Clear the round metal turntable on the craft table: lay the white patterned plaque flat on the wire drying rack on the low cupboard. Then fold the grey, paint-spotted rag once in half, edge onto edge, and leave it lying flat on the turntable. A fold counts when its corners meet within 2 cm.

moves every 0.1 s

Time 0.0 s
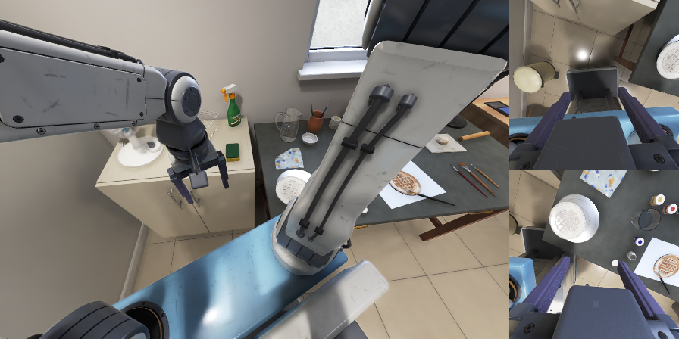C552 R568587343500600500588500548080e530502284 L471594304500600500588500548080e447502241

hold
L502502501500500497500
L504505503501501493500
L508509506501502488500
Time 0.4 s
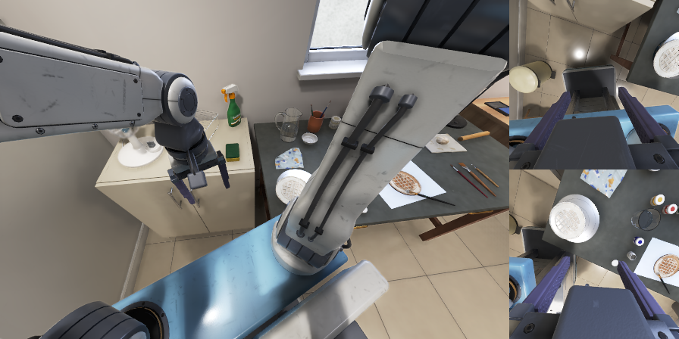C552 R568587343500600500588500548080e530502284 L472595304503600500588497547080e447502241

L512512509501503483496
L516514511502503480500
L518516512503503478495
L519517514504502478500
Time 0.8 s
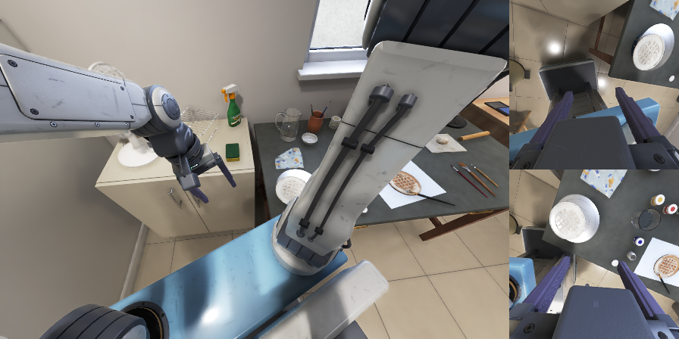C552 R568587343500600500588500548080e530502284 L478601308529596502586473543071e447502244

L519519515504502478494
L519520516505501478500
L520521516505501478495
L521523516505500478500
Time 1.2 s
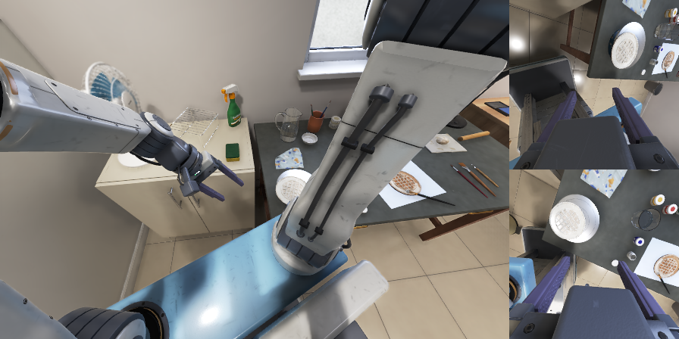C552 R568587343500600500588500548080e530502284 L485608314554584506576449540060e447504255

L522524516505499477494
L523525516506498477500
L524525516507498478494
L526524517509498479500
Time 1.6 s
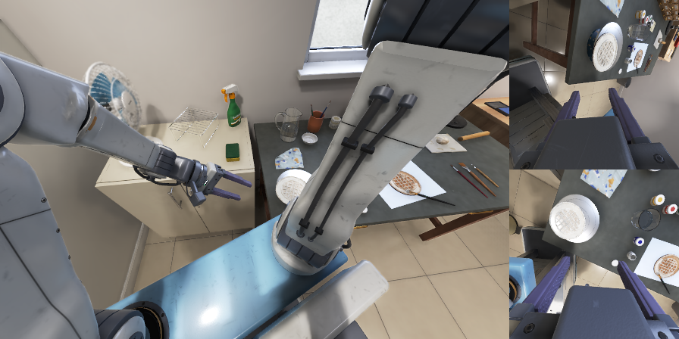C552 R568587343500600500588500548080e530502284 L494617319575566511558428537048e446511272

L526523517510497480495
L526522517511495480500
L525521517512494481494
L524521517513494482500
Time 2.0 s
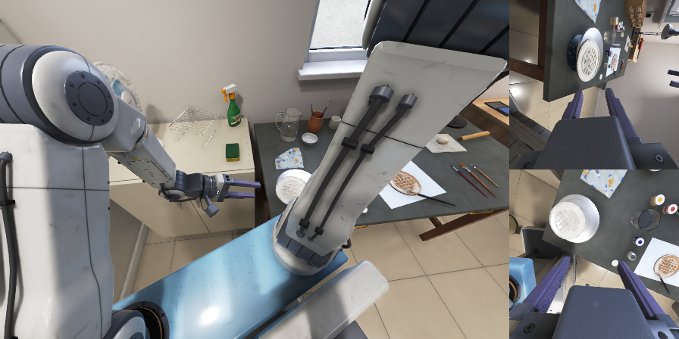C552 R568587343500600500588500548080e530502284 L502624324586546521539413531037e446524291

L522521516514493483494
L521521513515492484500
L519521510516491485500
L519522506516491486500
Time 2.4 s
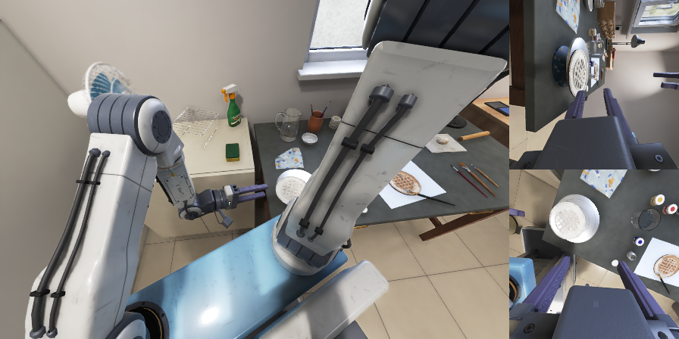C552 R568587343500600500588500548080e530502284 L511633329591520537516402515031e452544306

L518522502515491486500
L516523499512493488500
L514522498509495491500
L510517498506497494500
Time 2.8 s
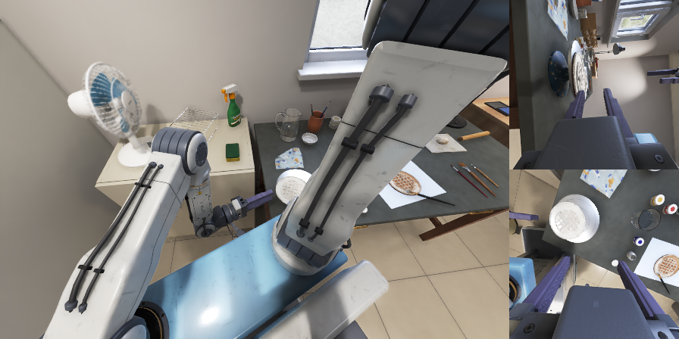C552 R568587343500600500588500548080e530501284 L516641329589502546502400501031e462565313

L506510499
hold
hold
hold
L505510502499500500494
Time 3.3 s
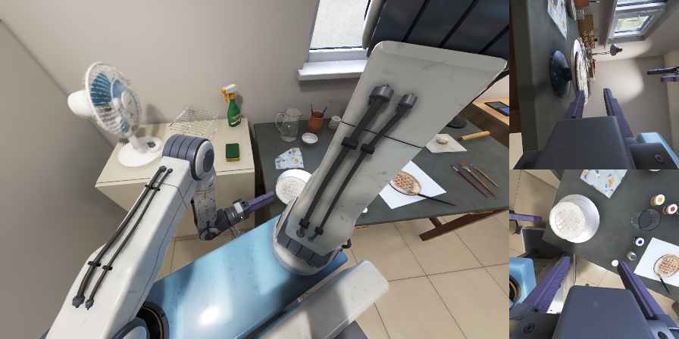C552 R568587343500600500588500548080e530502284 L517643329589500547500400500031e464571313

L510520505500500500492
L515523507
L517517508500500500500
L516509508
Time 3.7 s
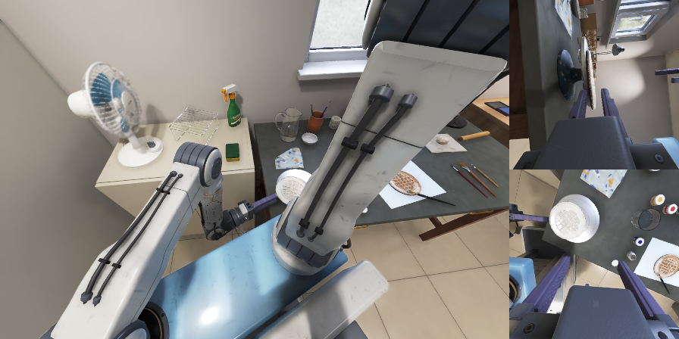C552 R568587343500600500588500548080e530501284 L522649331589499546500400500023e469577313

L515504507
L510501505
hold
hold
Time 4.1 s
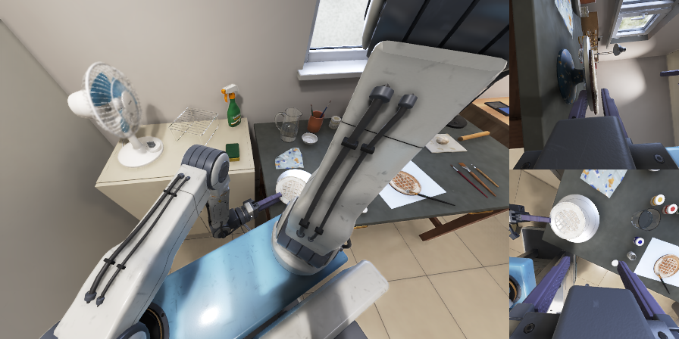C552 R568587343500600500588500548080e530502284 L526650333589500547500400500023e472578312

L500500500500500500477
hold
hold
hold
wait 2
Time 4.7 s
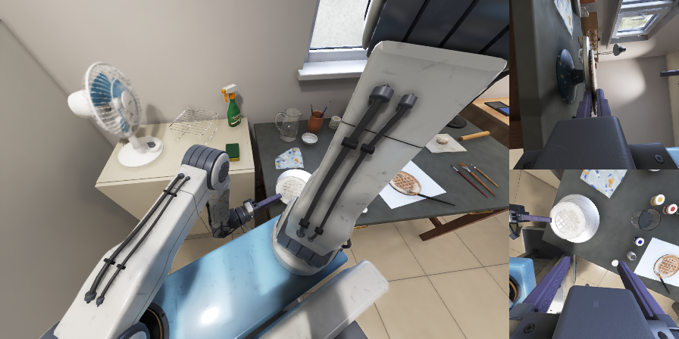C552 R568587343500600500588500548080e530502284 L526650334589500547500400500007e472578312

L499489500
L499478500
L501467501
L503467502
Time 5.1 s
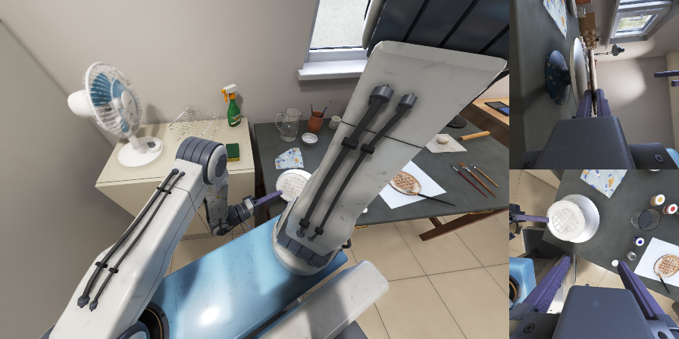C552 R568587343500600500588500548080e530502284 L526643334588500547500400500007e472571311

L504476502
L502488501
hold
hold
L489497507500498500500
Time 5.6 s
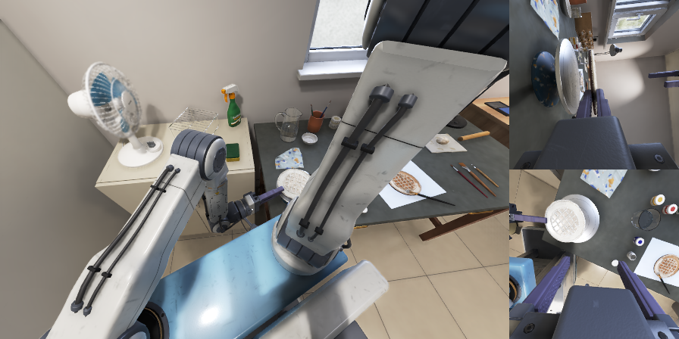C552 R568587343500600500588500548080e530501284 L526638334589500547500400500007e472565310

L476494516500496500500
L461490527500493500500
L451487533500491499500
L446484537500489499500
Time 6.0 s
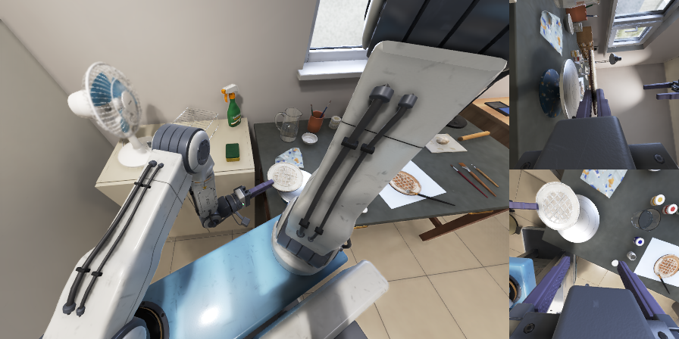C552 R568587343500600500588500548080e530502284 L517636340586500551500400500007e461562312

L444482538500489500500
L444482539500489500500
L443481540501488500500
L443482540501488500500
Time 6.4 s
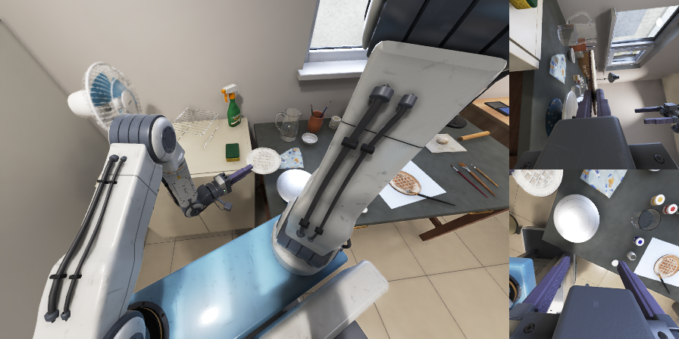C552 R568587343500600500588500548080e530502284 L495629356577500564500400500007e446556312

L444482541501488500500
L444483541500488499500
L444484541500488499500
L443485541500488500500
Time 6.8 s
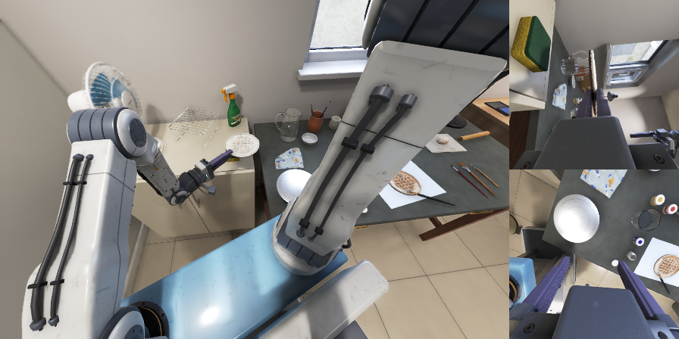C552 R568587343500600500588500548080e530502284 L477624369568500573500400500007e434551309

L442487540500488500500
L441489540500488500500
L441491539500487500500
L440494539501487500500
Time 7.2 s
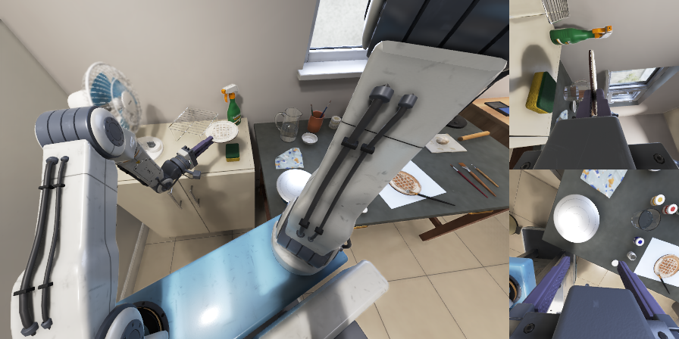C552 R568587343500600500588500548080e530502284 L454619385555500583500400500007e425550307

L440497537501487499500
L439501536500487499500
L439505535500487500500
L440511534500488500500
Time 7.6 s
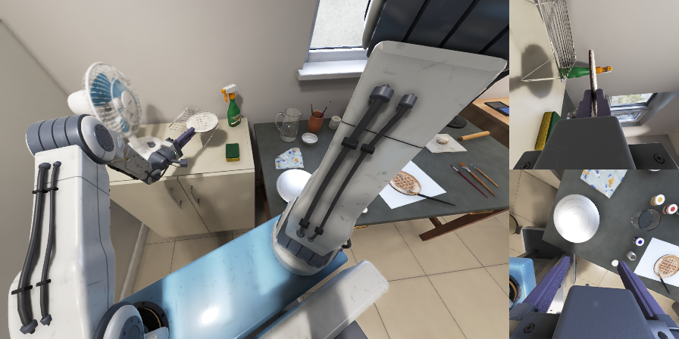C552 R568587343500600500588500548080e530502284 L435619397544500590499400500007e418555307

L444516532500488500500
L457518527500490500500
L472517521500493500500
L486512513
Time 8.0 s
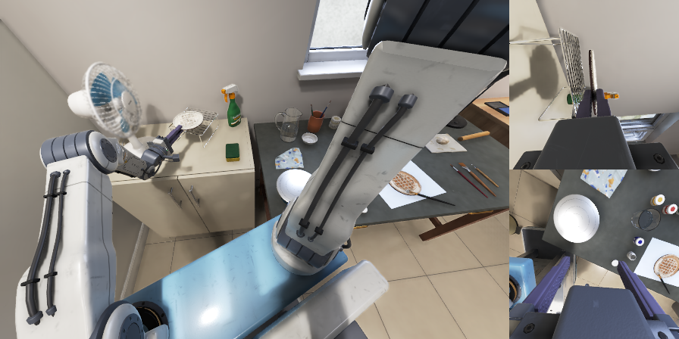C552 R568587343500600500588500548080e530501284 L416625409531500595500400500007e413566308

hold
hold
hold
L502509502
